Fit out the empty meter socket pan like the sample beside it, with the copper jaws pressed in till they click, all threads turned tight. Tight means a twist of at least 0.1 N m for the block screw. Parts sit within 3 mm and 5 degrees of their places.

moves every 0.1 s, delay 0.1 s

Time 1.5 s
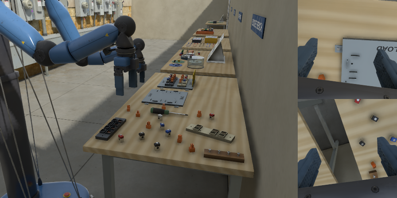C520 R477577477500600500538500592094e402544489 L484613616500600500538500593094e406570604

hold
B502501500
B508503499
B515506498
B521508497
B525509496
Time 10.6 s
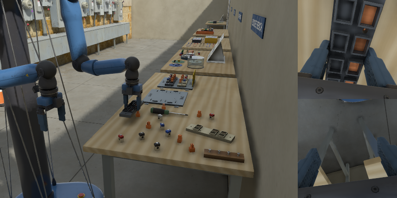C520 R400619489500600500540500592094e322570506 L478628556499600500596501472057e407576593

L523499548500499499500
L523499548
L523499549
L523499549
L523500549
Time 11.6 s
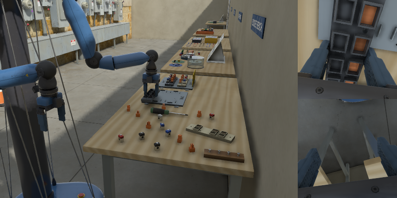C520 R400619488500600500540500592094e322570506 L503628613499600499596501474057e425572601

L522502546
L520504542
L514507530
L508509516
L503506506
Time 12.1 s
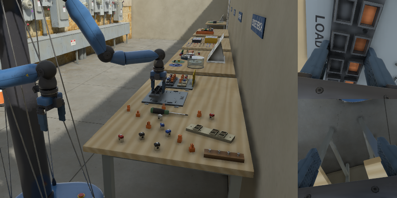C520 R400619489500600500540500592094e322570506 L514631636499600500597501474057e439566611

hold
hold
L500499499
hold
L501500499500499499500
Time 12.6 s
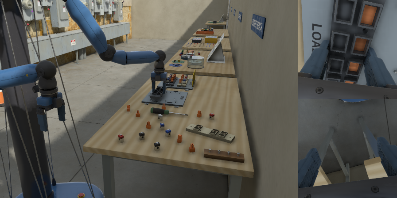C520 R400619488500600500540500592094e322570506 L515633637500600500597500474057e440565611

L501502497
L500503497
L500502499
L500503500
L500504500
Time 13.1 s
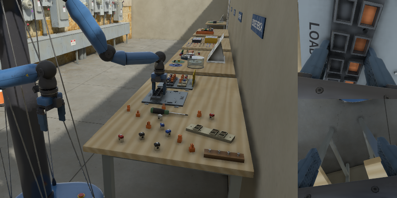C520 R400619488500600500540500592094e322570506 L515635636500600500597500475057e440565611

L500505500
L499505500
hold
L500500499
hold
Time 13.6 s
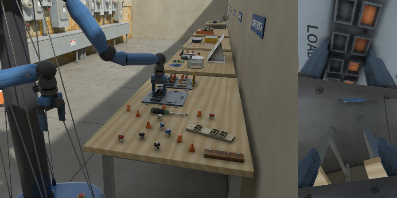C520 R400619489500600500540500592094e322570506 L515637637500600501597500475057e440565611

hold
L500501499499500500510
hold
hold
hold
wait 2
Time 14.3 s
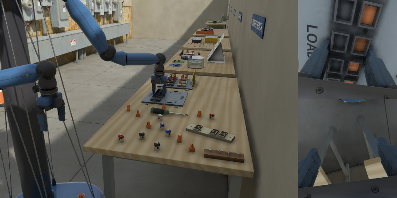C520 R400619489500600500540500592094e322570506 L515637637500600501597500475057e441564611

hold
hold
L500493501
L500483501
L499473500
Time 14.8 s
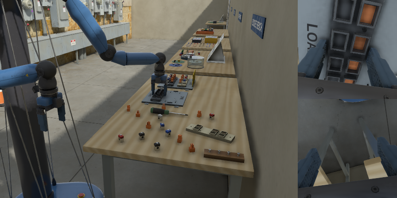C520 R400619488500600500540500592094e322570506 L516635637500600500597500475067e440565611

L499465499
L500466500
L501474500
L500484500
hold
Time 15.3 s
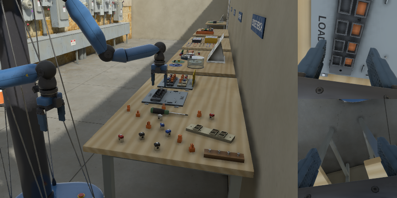C520 R400619488500600500540500592094e322570506 L515620636501600500597499475067e439565611

L500499500
hold
hold
B500500503
B503502512
B507504526
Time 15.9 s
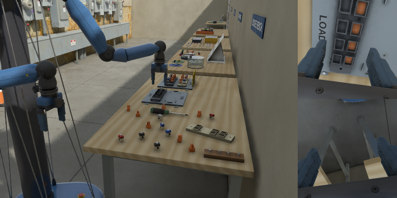C520 R400619489500600500540500592094e322570505 L515619637500600500597500475067e439565611

B511506539
B514508550
B517510560
B518511567
B519511571
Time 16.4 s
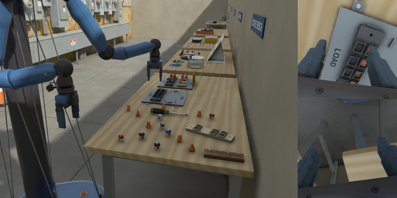C520 R417619497500600500525500597094e338570502 L507619662500600500600500491067e437565625

B520512573
R498499500 B520512574
B519511570
B517510564
B515509556
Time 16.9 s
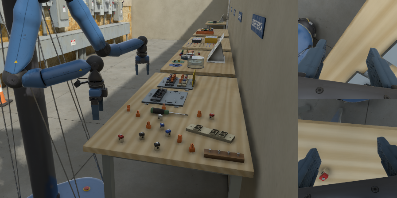C520 R443619518500600500497500600094e366570500 L485619701500600500598500518067e427565646

B512507547
B509505535
B506503522
B503501510
B502500508
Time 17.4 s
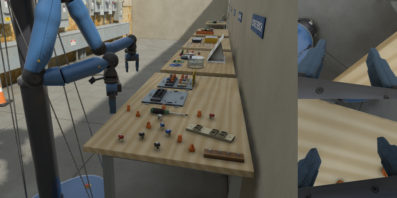C520 R455619533500600500481500598094e382570503 L467619721500600500594500534067e419565657

B505499518
B510499532
B514499544
B518499554
B520499563
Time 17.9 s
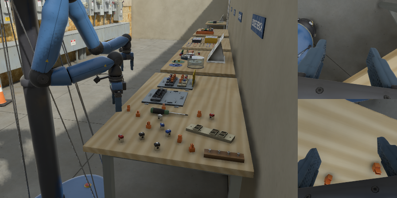C520 R461619540500600500472500596094e391570504 L456618728501600500591499542067e414565660

B521499569
B522498573
B522498573
B522499572
B521499568
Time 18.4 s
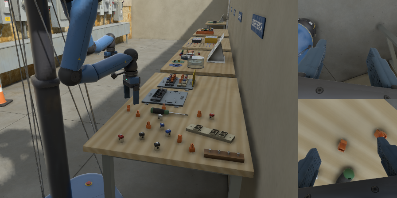C520 R477619564500600500448500585094e419570510 L422619744500600500576500565067e400565667

B519499562
B516499553
B513499542
B509499531
B505499518
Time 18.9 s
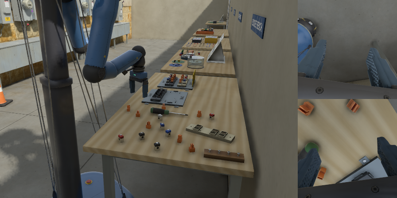C520 R485619587500600500431500572094e439570522 L392619750500600500560500580067e386565670

hold
hold
hold
hold
hold
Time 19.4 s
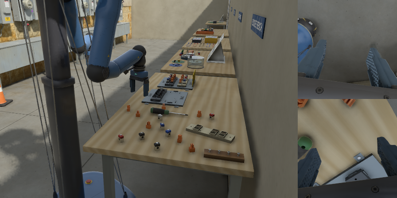C520 R485619590500600500428500570094e442570523 L387619750500600500558500582067e385565670

R513500495500504500482
R528500488500510500500
R540500483500514500500
R547500479500516500500
R551499476499518499500
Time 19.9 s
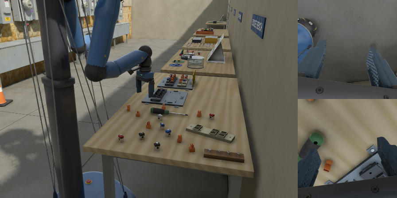C520 R496619585499600500438499578094e438571531 L387619750500600500558500582067e385565670

R551500475499519499500
R549500474499518499500
R547499472499518500500
R545499470500518500500
R544500469500518499500
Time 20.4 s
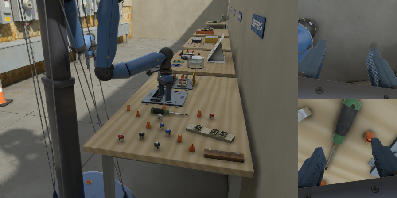C520 R522619571499600500468499595076e448575547 L387619750500600500558500582067e385565670

R542500466499518499500
R540500464499519499500
R537500463499519500500
R535501461499518500500
R533502458499518499500
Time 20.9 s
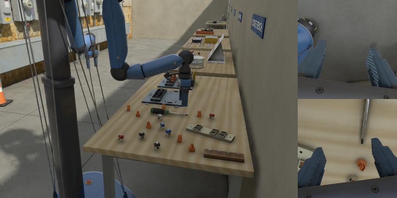C520 R542619555500600501498499600076e466576551 L387619750500600500558500582067e385565670

R532502456499518499500
R530504456500518500500
R529506455500518500500
R527510455499518499500
R524514458499517499500
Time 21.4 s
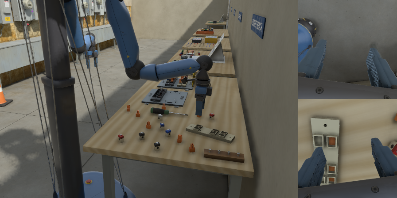C520 R561621529499600501535499594076e484573546 L387619750500600500558500582067e385565670

R517516471499513500500
R510516483499509500500
R504510493
R501502499500501499500
R500499501
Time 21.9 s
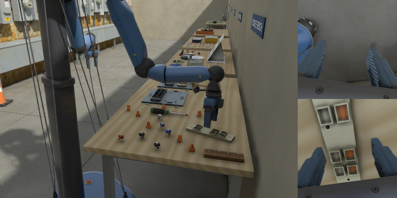C520 R569629515499600500554500584076e494569540 L387619750500600500558500582067e385565670

hold
hold
hold
R499500492500501500500
R498500486500502500500
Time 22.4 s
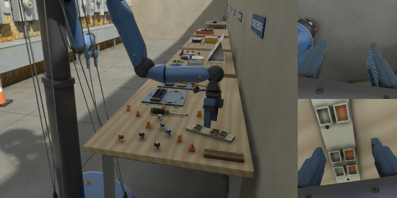C520 R569629515500600500554500584076e493569540 L387619750500600500558500582067e385565670

R498499489500502500500
hold
R500500500
hold
hold
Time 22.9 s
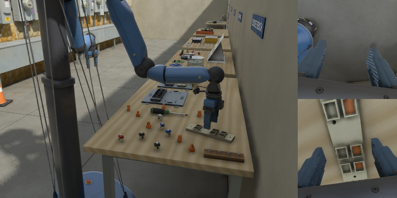C520 R568629511500600500556500583076e494569539 L387619750500600500558500582067e385565670

hold
R500514500
R500528500
R500526500
R500517500
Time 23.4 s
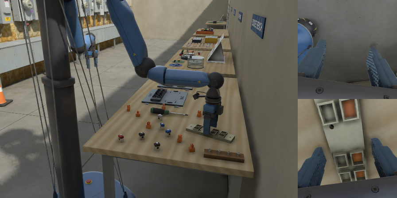C520 R568635511500600500556500583076e494569539 L387619750500600500558500582067e385565670

R500509500
hold
R499499500
R499499500499500500460
R499500500499500500460
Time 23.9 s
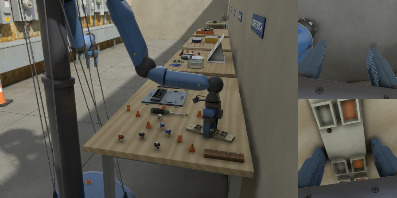C520 R569640511500600500556500583076e495569539 L387619750500600500558500582067e385565670

R500500500500500500460
hold
R500499499500500500460
R500500500500500500490
R500500500500500500490
R500500500500500500490
hold
